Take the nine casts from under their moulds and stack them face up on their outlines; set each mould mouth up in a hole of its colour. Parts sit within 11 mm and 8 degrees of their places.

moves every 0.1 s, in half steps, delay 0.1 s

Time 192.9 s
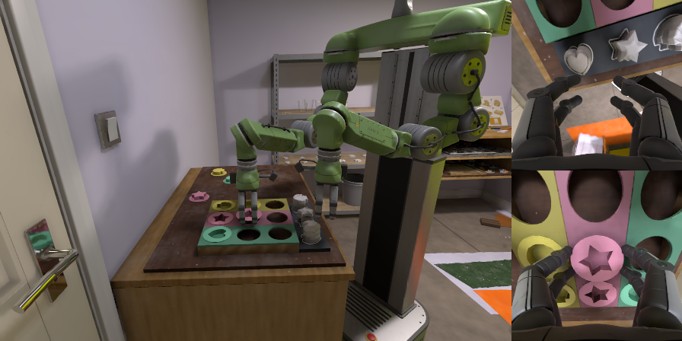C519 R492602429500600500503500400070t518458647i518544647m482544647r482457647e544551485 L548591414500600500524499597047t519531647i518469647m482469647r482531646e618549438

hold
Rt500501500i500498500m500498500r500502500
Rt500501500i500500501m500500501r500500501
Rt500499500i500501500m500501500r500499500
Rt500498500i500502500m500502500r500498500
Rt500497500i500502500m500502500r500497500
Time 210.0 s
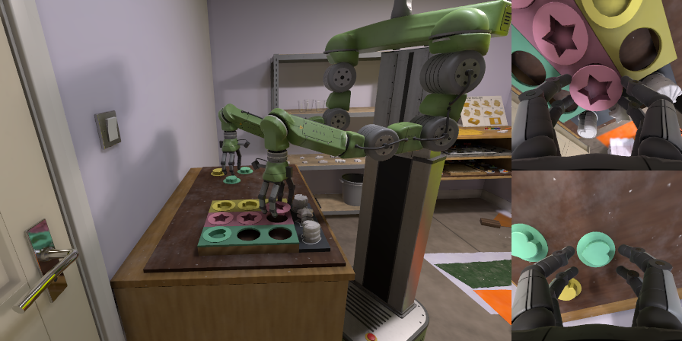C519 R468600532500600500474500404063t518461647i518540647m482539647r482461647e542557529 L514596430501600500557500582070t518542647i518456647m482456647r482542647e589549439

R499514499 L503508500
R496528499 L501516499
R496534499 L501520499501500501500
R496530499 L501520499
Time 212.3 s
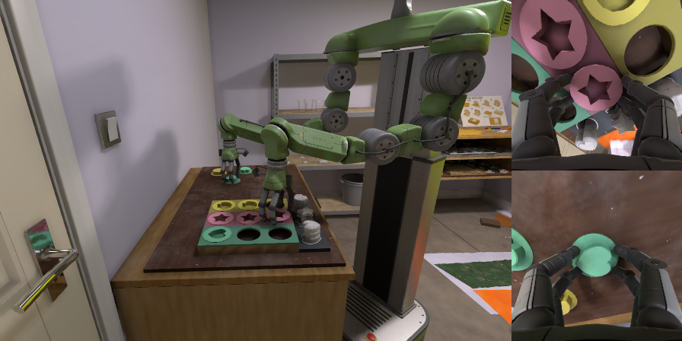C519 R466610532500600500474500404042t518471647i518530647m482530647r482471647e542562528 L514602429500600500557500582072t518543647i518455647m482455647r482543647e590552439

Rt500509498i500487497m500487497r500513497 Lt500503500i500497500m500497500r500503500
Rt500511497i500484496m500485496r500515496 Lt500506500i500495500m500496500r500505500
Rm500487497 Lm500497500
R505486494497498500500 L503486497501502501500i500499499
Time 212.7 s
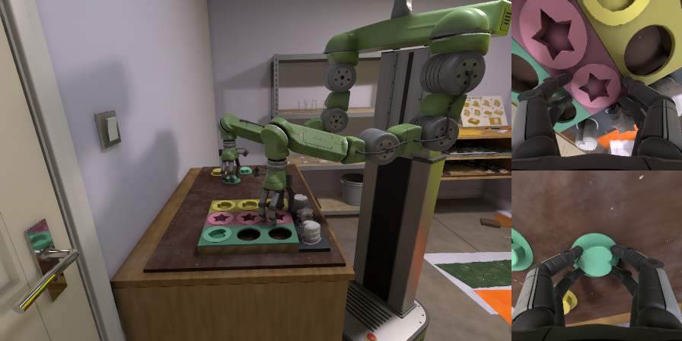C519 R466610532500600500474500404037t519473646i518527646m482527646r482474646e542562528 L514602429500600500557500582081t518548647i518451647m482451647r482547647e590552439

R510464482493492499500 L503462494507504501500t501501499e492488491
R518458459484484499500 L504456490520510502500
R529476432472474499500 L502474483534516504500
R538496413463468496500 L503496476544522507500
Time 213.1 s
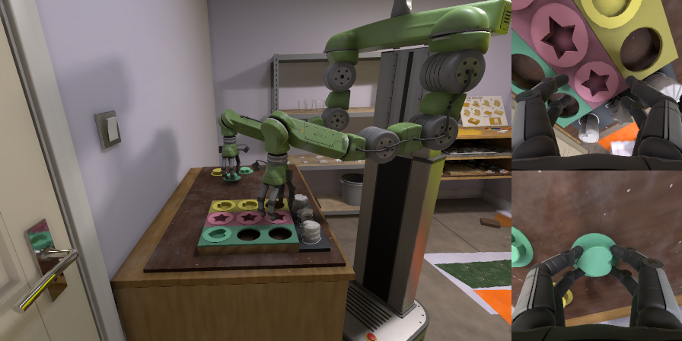C519 R468604526501600492481492402037t519474646i518527646m482527646r482474646e544559528 L514596428499600510562493578083t519550646i518451647m482451647r482549647e589549434

R537502404460466497500e514508496 L500498470549524514500
R538502403457466497500e512510495 L501498472551524521500
R538498403456464498500e511508494 L503494473550522526500
R537490404456466498500 L503488476547520531500
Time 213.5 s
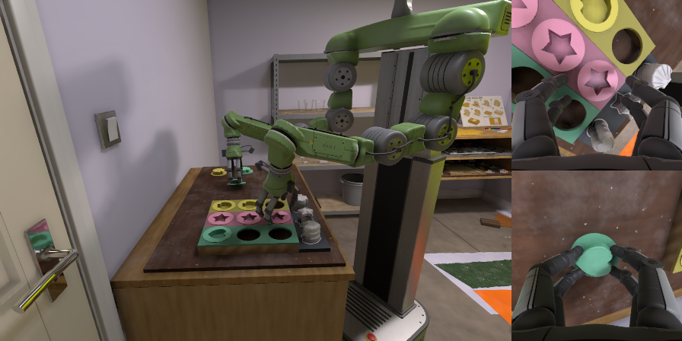C519 R476605505508593465505465407037t519474646i518527646m482527646r482474646e547561527 L514596424493590544576476561083t519550646i518451646m482451647r482549647e589549424

R537486404456466501500 L503484476545516537500
R537480404456468501500 L503480476542514543500
R538478403455468500500 L503476476539512546500
R537474404455470500500 L504472477535508548500
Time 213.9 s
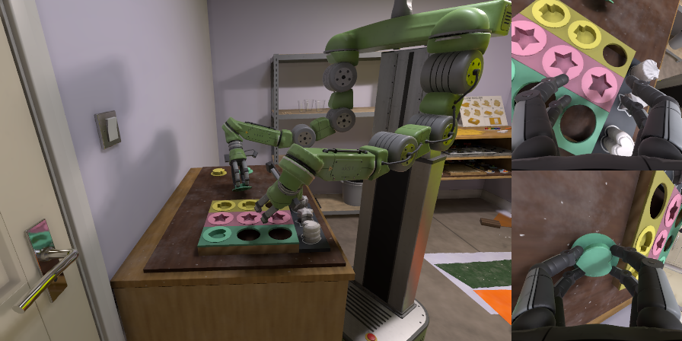C519 R483601485519579442525439425037t519474646i518527646m482527646r482474646e548561525 L513592419479567571588482544083t519550646i518451646m482451647r482549647e593551415

R536472406456472501500 L503470479533504551500
R536468409456474501500 L503468481530502554500
R536464409456476501500 L503468481527498554500
R534462407456476501500 L503466481524494554500
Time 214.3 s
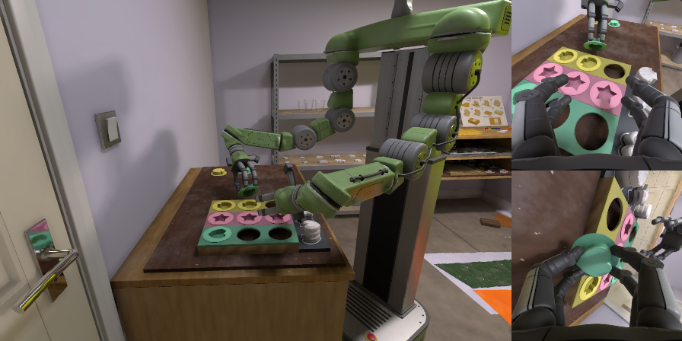C519 R491595464532559425538420454037t519474646i518527646m482527646r482474646e547562521 L513584415461538584592506539083t519550646i518451646m482451647r482549647e598556411

R533462409456478501500 L502466483521492554500
R533460409455480500500 L503468484517492550500
R535460410456482498500 L502474489514490545500
R533458412457482500500 L502482491509492532500
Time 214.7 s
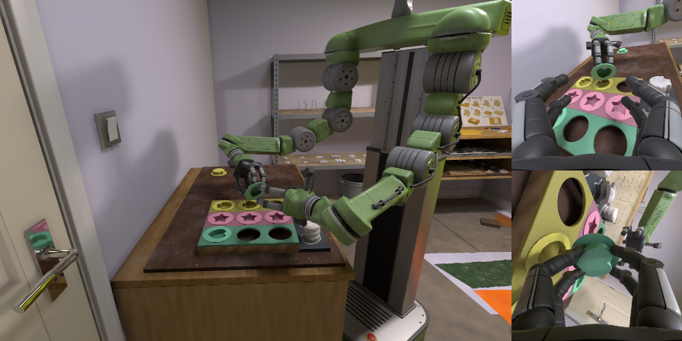C519 R498586445544534417543411487037t519474646i518527646m482527646r482474646e545563516 L512577411448509585582533547083t519550646i518451646m482451647r482549647e602561411

R533458412457484500500 L503488497505496518500
R532458416459486498500
R528464426463490499500
R521474446473494500500
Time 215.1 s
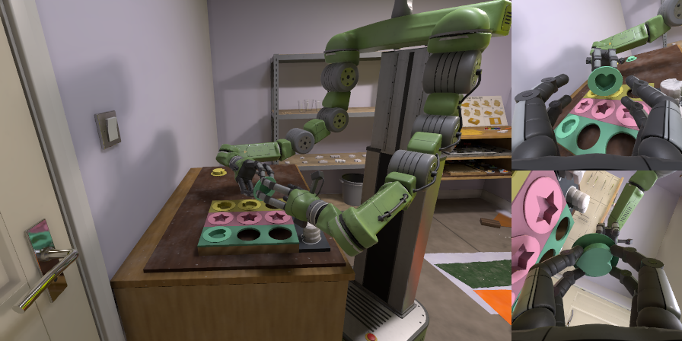C519 R505577427554509416542411518037t519474646i518527646m482527646r482474646e541563508 L512575410445500583576540550083t519550646i518451646m482451647r482549647e603561411

R513484471484498499500
R507492490
R503496500499500499500
hold
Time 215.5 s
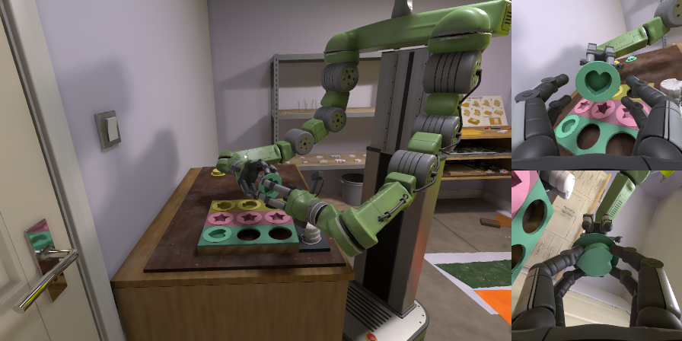C519 R507574421556501417542413527037t519474646i518527646m482527646r482474646e541562506 L512575411445500583576540550083t519550646i518451646m482451647r482549647e603561411

hold
hold
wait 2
R502500504 L500498503
hold
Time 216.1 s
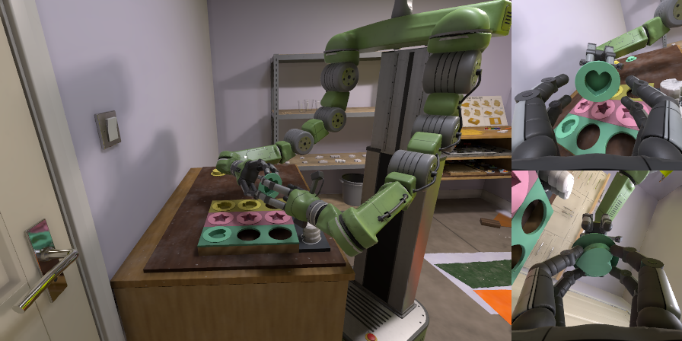C519 R507574421556500417541413527037t519474646i518527646m482527646r482474646e541562506 L512575411445500583576540550083t519550646i518451646m482451647r482549647e602561411

hold
R501498501
hold
L502498504
L498500514501498501500
L494502524503496503500
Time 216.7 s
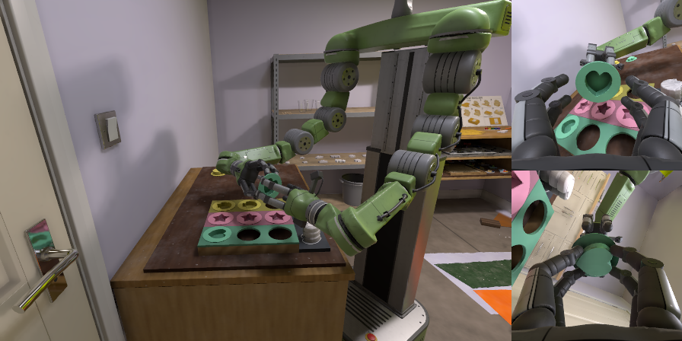C519 R506574421556500417541413527037t519474646i518527646m482527646r482474646e541562506 L512575412445500583576540551083t519550646i518451646m482451647r482549647e603562412

L490502526
L491498522
R501498501 L494498516
L496498510
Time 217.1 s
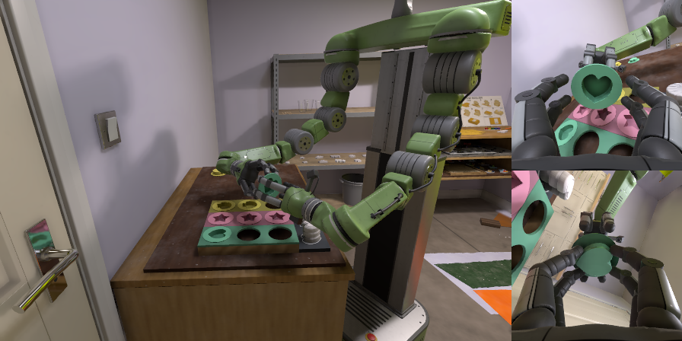C519 R506574421556500417541413527037t519474646i518527646m482527646r482474646e541562506 L510575416444499583575540552083t519550646i518451646m482451647r482549647e603563414

hold
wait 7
Lt500495500i500504500m500504500r500496500
hold
Lt500495500i500504500m500504500
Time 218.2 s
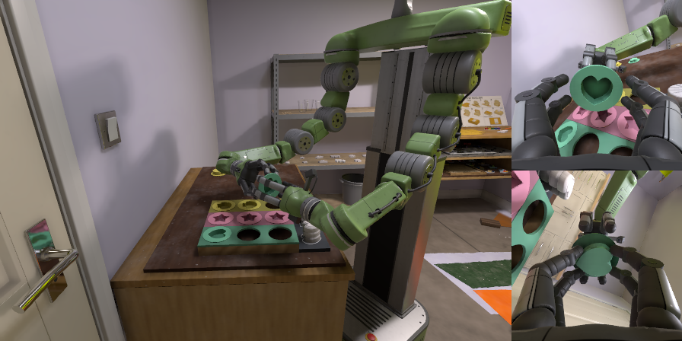C519 R506574421556500417541413527037t519474646i518527646m482527646r482474646e541562506 L509575416443498582575540552079t519547646i518453646m482452647r482547647e603563414

Lt500495500i500504500m500504500r500496500
Lm500504500
Li500503500r500497500
Lt499496500i500504500m500504500r500497500
Lr500496500
Lt499495500
Lt500495500
hold
Lt501495500m500503500
Rt499506499i501490498m501491498r501509498
Rt500502499i500497499m500497499r500503499
R501496501t500499500i500501500m500501500r500499500 L501496501
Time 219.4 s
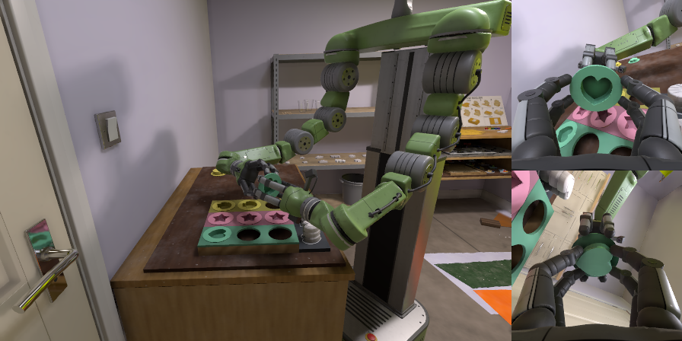C519 R506574421556500417541413527038t519473646i518527646m482527646r482473646e541562506 L509575416444498583575540552070t519542647i518456646m482455647r482543647e603563414

Rt500499500i500501500m500501500r500499500
R500496506t500499500i500502500m500502500r500499500 L503496500
R490504532506502500500t500498500i500502500m500502500r500498500 L508502488494500500500
R479514562514506499500t500494500i500506500m500506500r500494500 L512510478486502501500
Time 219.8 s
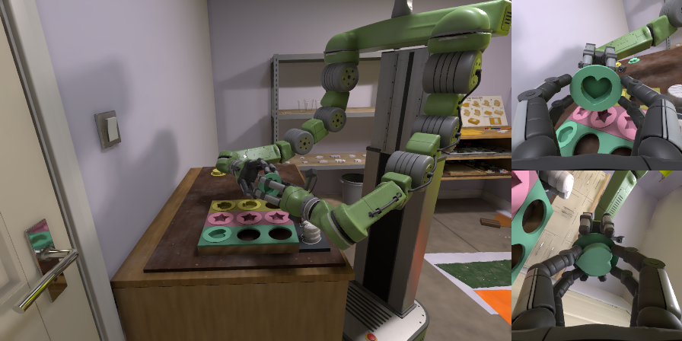C519 R505574424555502417541413526042t519471646i518529647m482529646r482471646e541562507 L510575415444500583575541552069t519541647i518456647m482455647r482543647e603563414

R478526585525510496500t500490500i500510500m500510500r500489500 L506518478473508500500
R483534594535514494500r500491500 L496522486465512501500
R486536600539518492500 L491522489458514502500
R487536598541520491500 L488524492455516503500
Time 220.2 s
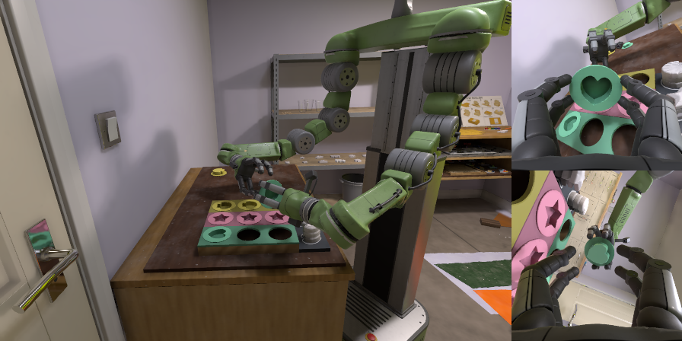C519 R501581442547519414539408502061t519461646i518538647m482538646r482462646e546565517 L509580412450518584578552535069t519541647i518456647m482455647r482542647e599559410

R490536598541522491500 L487522494453518504500
R488536597542524489500 L486522495455520503500
R487536598540526488500 L486522495456520504500
R487534598540526488500 L484520497456522504500
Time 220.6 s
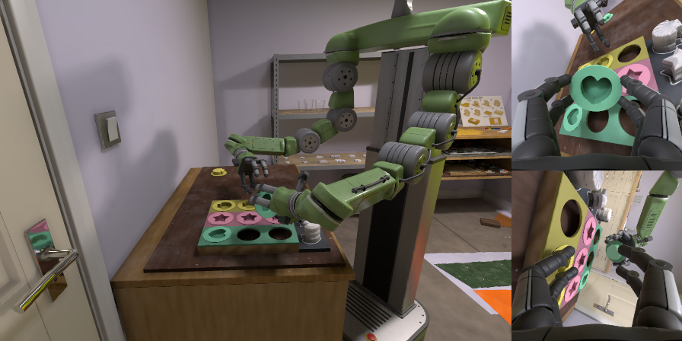C519 R498590463534540415529410469062t519461646i518539646m482539646r482461646e553565524 L506586410460544581579561506069t519541647i518456647m482455647r482542647e592554408

R489532600539528486500 L486520498456524504500
R489530600539530486500 L486518498459524504500
R489528600539532486500 L486516498459526504500
R489526600539534486500 L486512498459526504500
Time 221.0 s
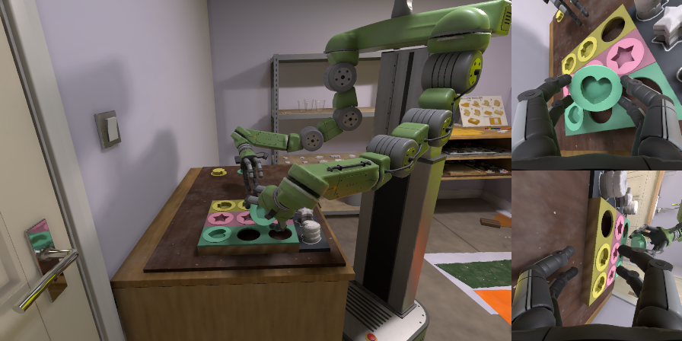C519 R494597484521560423510420441062t519461646i518539646m482539646r482461646e558564528 L503591409473565571575560473069t519541647i518456647m482455647r482542647e585549408

R489524600539536486500 L486510498461528505500
R487522601539536486500 L486510498461528505500
R486516603539538486500 L486508498462530504500
R487514601539540486500 L486504498463530502500
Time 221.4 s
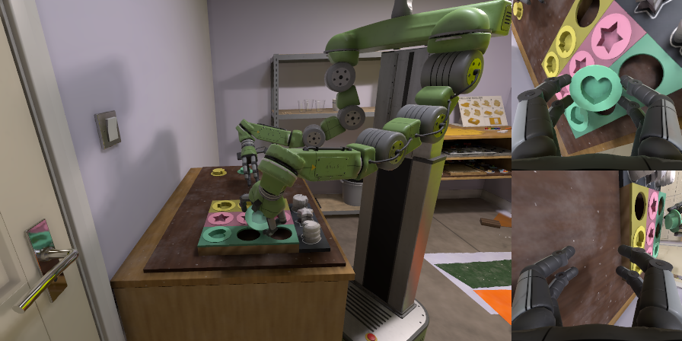C519 R491602505509577437485439422062t519461646i518539646m482539646r482461646e561562531 L500594408484582554564551443069t519541647i518456647m482455647r482542647e578546411

R486510603539542486500 L486500498463530502500
R486508603536544487500 L487500499463532502500
R486502603535544488500 L487498499463532502500
R487500601536544489500 L487494499463532502500
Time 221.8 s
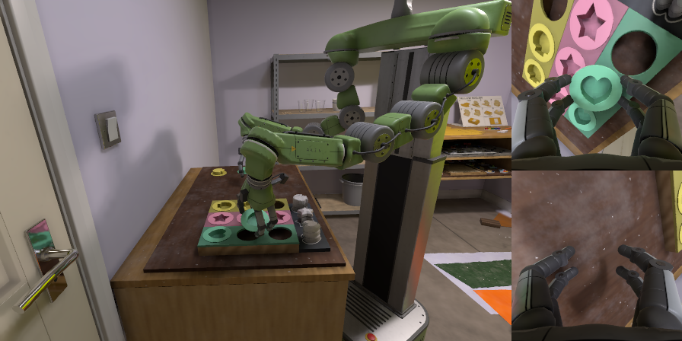C519 R488604527501590457455462419062t519461646i518539646m482539646r482461646e560560533 L497595407493594534547533418069t519541647i518456647m482455647r482542647e572542416

R484496601536546489500 L487492499465532501500
R484490601536546489500 L487490499466532499500
R486486600535546491500 L490490499469530499500
R486482597536546492500 L493490499473526497500
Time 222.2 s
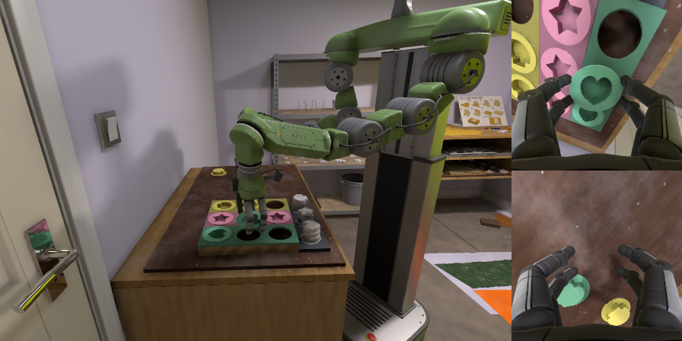C519 R484603549498598480428485432062t519461646i518539646m482539646r482461646e557558536 L494594406498599511526512404069t519541647i518456647m482455647r482542647e568540422

R488482586532542494500 L496500499479520497500
R490482569525534496500 L496506499484516499500
R494486543515520498500 L500510500
R498492520508510500500 L503508500
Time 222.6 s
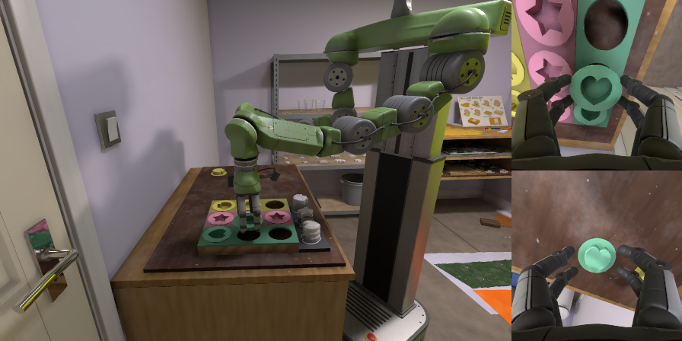C519 R482600564500600498413499450062t519461646i518539646m482539646r482461646e552556538 L492595406500600500515500401069t519541647i518456647m482455647r482542647e567540426

R502496507
hold
hold
hold
hold
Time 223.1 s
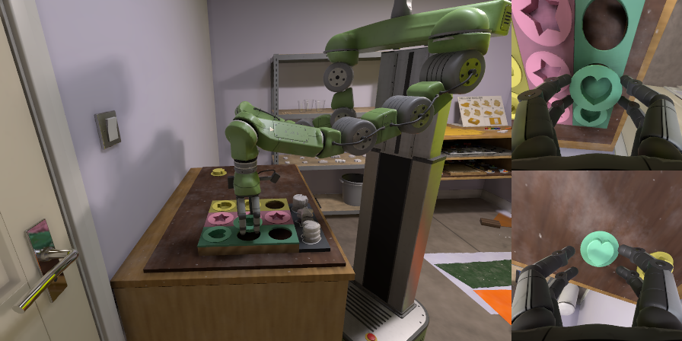C519 R482600565500600499413500451062t519461646i518539646m482539646r482461646e552556539 L492595406500600500515500401069t519541647i518456647m482455647r482542647e567541426

hold
R503498497 L504498498
L505498497
R503496497
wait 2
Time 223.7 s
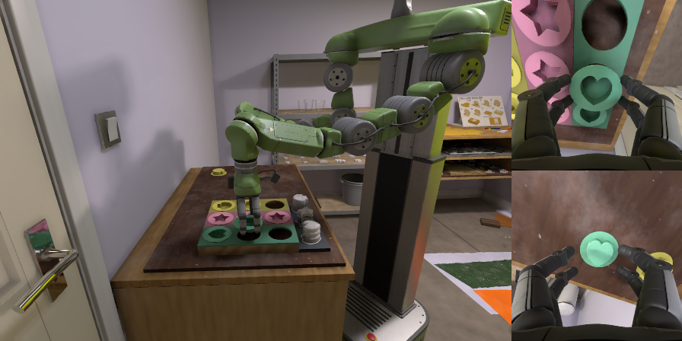C519 R482600565500600500413499451062t519461646i518539646m482539646r482461646e552556538 L492595406500600500515500401069t519541647i518456647m482455647r482542647e567541425

R499514499 L504508501500502500500
R496528499501500499500 L506516500
R496534499 L506522500499502499500
R496530499 L504520498
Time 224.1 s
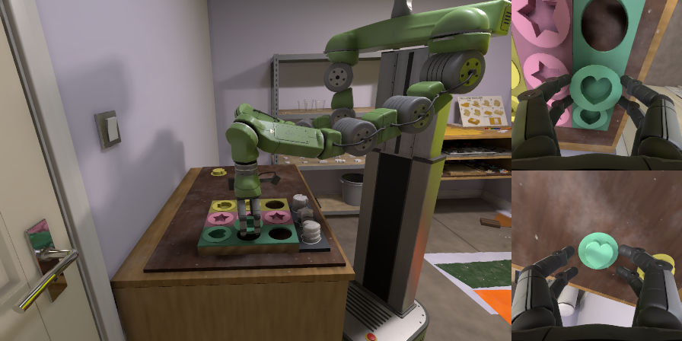C519 R481604565501600500413500451062t519461646i518539646m482539646r482461646e551558538 L493598406500600500514500401069t519541647i518456647m482455647r482542647e567542426

R499526499501500501500 L503516500
R501520499 L503512500
R504512498 L503506500
R503506500 L504502501
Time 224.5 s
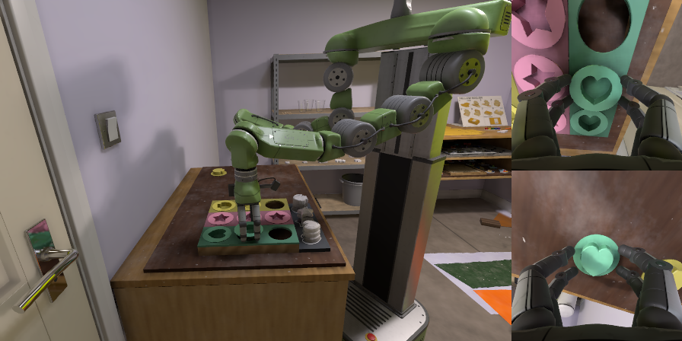C519 R480609564500600500413501451062t519461646i518539646m482539646r482461646e552560538 L493602406501600500514499401069t519541647i518456647m482455647r482542647e567542426

hold
hold
hold
Rt500505500i500494500m500495500r500506500 L504498498t499500500i500502500m500502500r500499500
Rt500511500i500489500m500489500r500511500 Lt500501500i500500501m500500501r500500501
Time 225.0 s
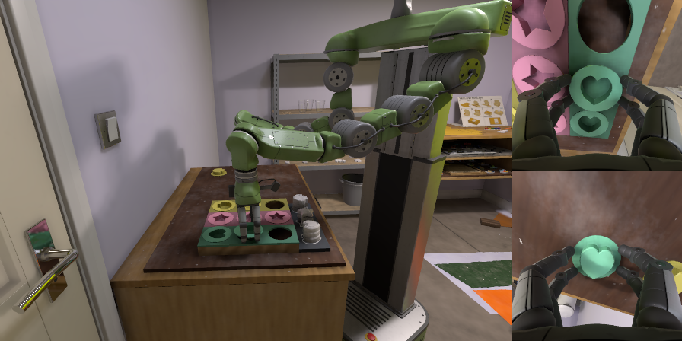C519 R480610565500600500413500451062t519461646i518539646m482539646r482461646e552561538 L493602406500600500514499401070t519541647i518456647m482455647r482542647e567542426

Rt500512500i500488500m500488500r500512500 Li500499500m500499500r500501500
Rt500504500i500497500m500497500r500503500 Lt500501500i500498500m500498500r500502500
Rt500504499i500493499m500494499r500506499 Lt500502500i500498500m500498500r500502500
Rt500507498i500488497m500489497r500511497 Lt500503500i500497500m500497500r500503500
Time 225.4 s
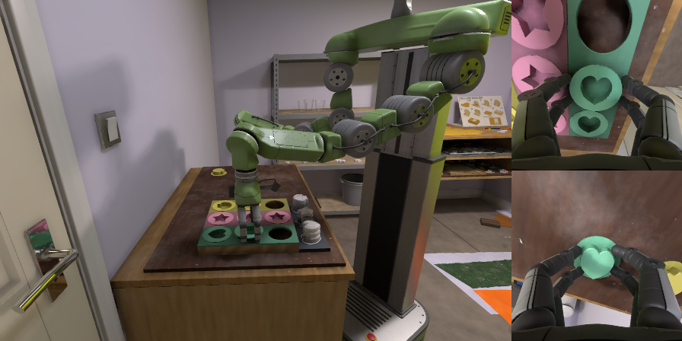C519 R480610565500600500413500451042t519471646i518529647m482529646r482471646e552561538 L493602406500600500514499401073t519543647i518454647m482454647r482544647e567542426

Rt500510498i500485496m500486497r500514497 Lt500506500i500496500m500496500r500505500
Rr500513497 Li500497500m500498500
R505482494499498501500i500489497 L503486500m500499499r500503499
R506452487496494502500 L504462501501500501500
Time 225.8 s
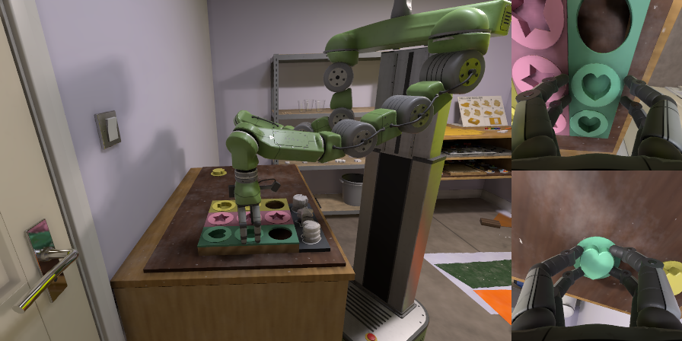C519 R480610564500600500413500451036t519474646i518526646m482526646r482473646e552560538 L493602406501600500514499401082t519549647i518451647m482451647r482548647e567542426

R509444463487484502500 L507450501507494501500
R516464431478472504500 L511462499516484501500
R522486407471462506500 L515478498523476502500
R523498397466458508500 L518490498530470503500
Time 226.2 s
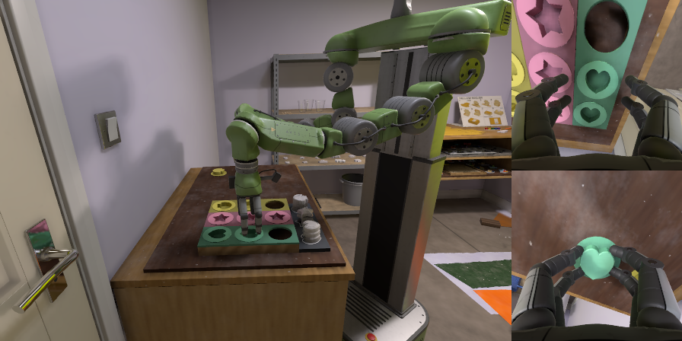C519 R482602554498599489421492440036t519474646i518526646m482526646r482473646e556557536 L494594406500600507521507403083t519549647i518450647m482451646r482549647e568540423

R522502394465456509500 L518494498534468501500
R522502394465456509500 L518496500535468499500
R522496394464458508500 L517496502535468499500
R522494394462458509500 L520496502535466499500
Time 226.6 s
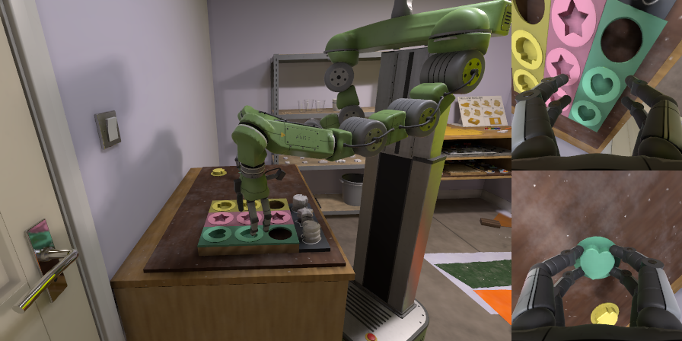C519 R486602532499594466444471422036t519474646i518526646m482526646r482473646e561557533 L497593406495595529543529414083t519549647i518450647m482450646r482549647e572540416

R522490394464458511500 L518492500535466499500
R522488394464460511500 L520494502537468498500
R522484394461460511500 L520492502537470498500
R522484394461462511500 L518490500538470496500
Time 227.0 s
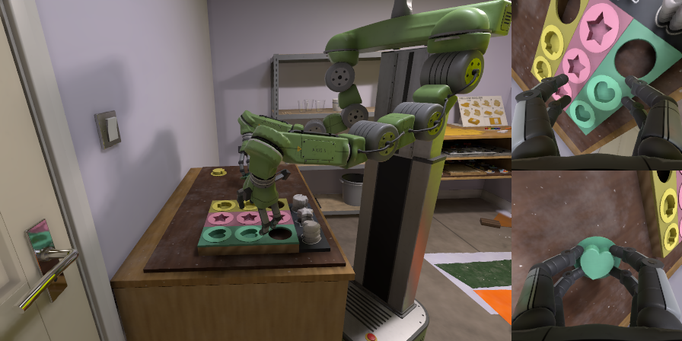C519 R490599509506583444470448420036t519474646i518526646m482526646r482473646e562557530 L500591407486585551561547437083t519549647i518450647m482450646r482549647e577543411

R522482394461464511500 L518488500538470496500
R521478395461464511500 L520486502538472496500
R520476397461466511500 L521486503539472495500
R520474397461466511500 L520484502539474495500
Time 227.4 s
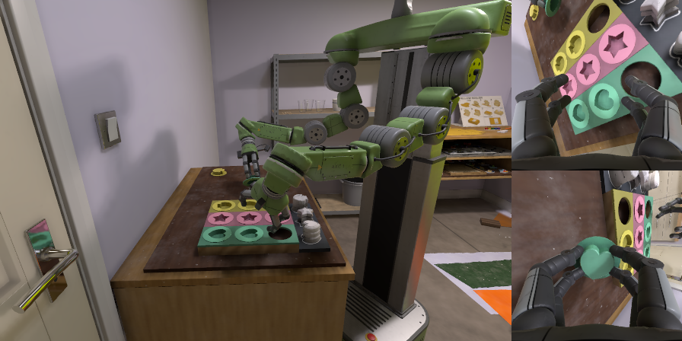C519 R494595487517566427495427432036t519474646i518526646m482526646r482473646e560558528 L503588408476570568573559466083t519549647i518450647m482450646r482549647e584545408

R521474395461468511500 L520484502541474496500
R520472394460470512500 L519482503541476496500
R518472396459472509500 L520482505542478495500
R520470397459474509500 L521480503542478495500
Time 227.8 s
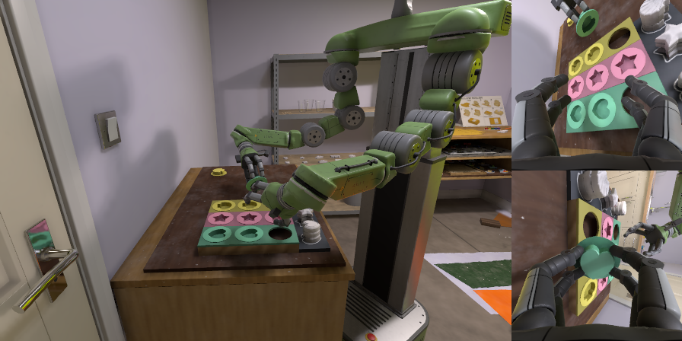C519 R499589465531547417515412456036t519474646i518526646m482526646r482473646e556560523 L506584409464549579579561498083t519549647i518450647m482450646r482549647e590549406

R520470397459476509500 L520480505544478496500
R520468397458476508500 L520478505545480497500
R520468397456478507500 L520478505544482496500
R520468397458480505500 L519480506542486498500
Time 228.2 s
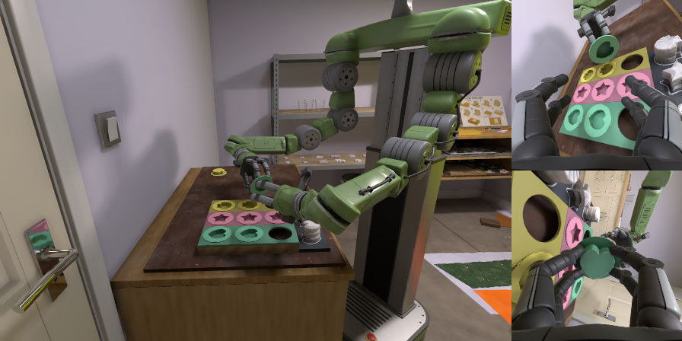C519 R503582443544524414525404486036t519474646i518526646m482526646r482473646e548561516 L509580410452524585579554529083t519549647i518450647m482450646r482549647e597554408

R517470403461482505500 L516482506538488499500
R515472414466486505500 L514484505533490500500
R512478436475492501500 L513488504524494500500
R509488465486496501500 L507492504516496501500
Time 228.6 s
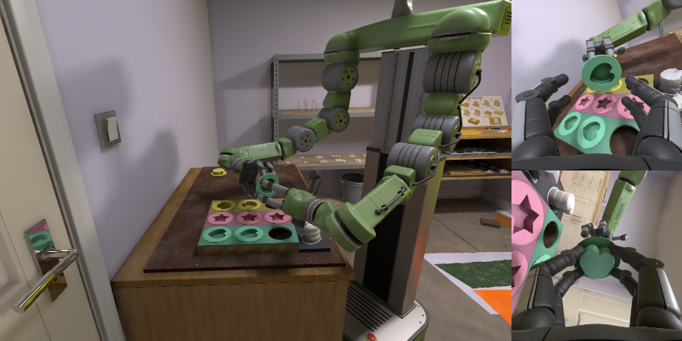C519 R506576424555504416529405515036t519474646i518526646m482526646r482473646e541560507 L512576410445504584576543548083t519549647i518450647m482450646r482549647e602557410

R505496488
R501498499497500500500
L503498503
Re503520500 Le501528501
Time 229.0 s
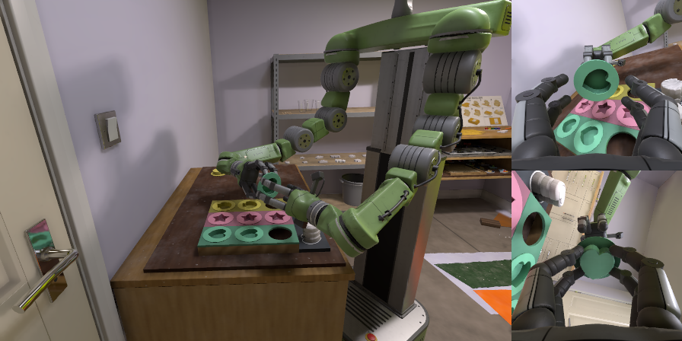C519 R507575421556500417528406520036t519474646i518526646m482526646r482473646e540560506 L512575410444500583576541551083t519549647i518450647m482450646r482549647e602557410

hold
R501498501
hold
L498498509501500499500
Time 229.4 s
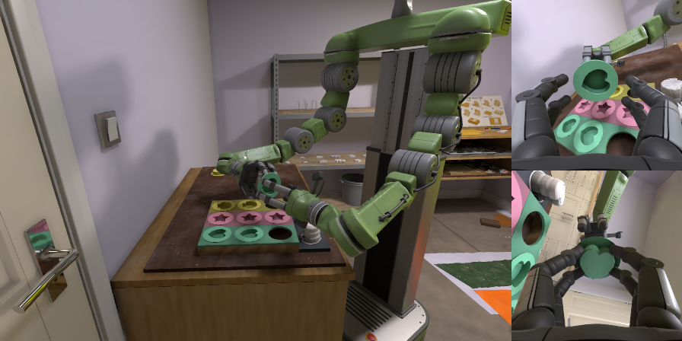C519 R506575421556500417528406519036t519474646i518526646m482526646r482473646e540561506 L512575410444500583576541551083t519549647i518450647m482450646r482549647e603561411

L491496519503498494500
L487496523503496494500
L487496523
L491498519501498499500
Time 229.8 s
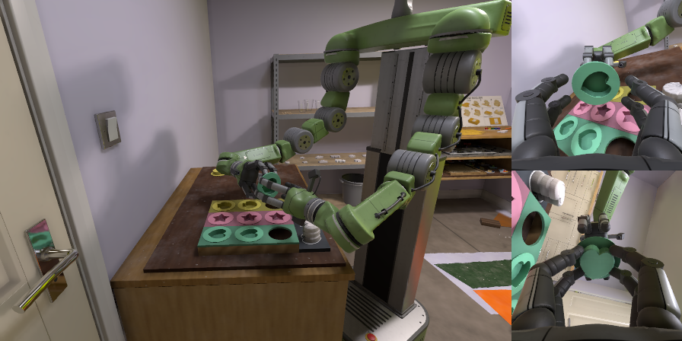C519 R506575421556500417528406519036t519474646i518526646m482526646r482473646e540561506 L510574414443500582576538553083t519549647i518450647m482450646r482549647e603562413

L494498513
hold
hold
hold
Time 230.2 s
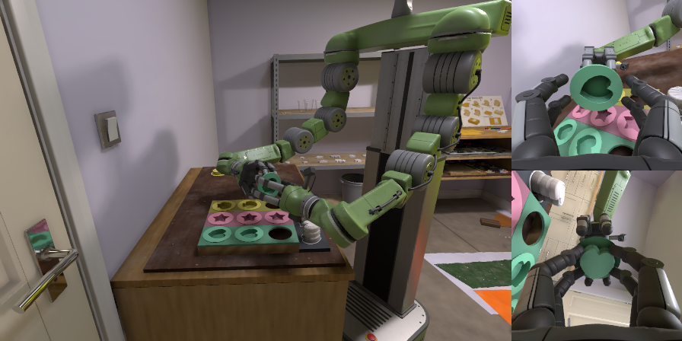C519 R506575421556500417528406519036t519474646i518526646m482526646r482473646e540561506 L509574416443500582576537553083t519549647i518450647m482450646r482549647e603562414

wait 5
L500498503
L500496503499500499500
hold
hold
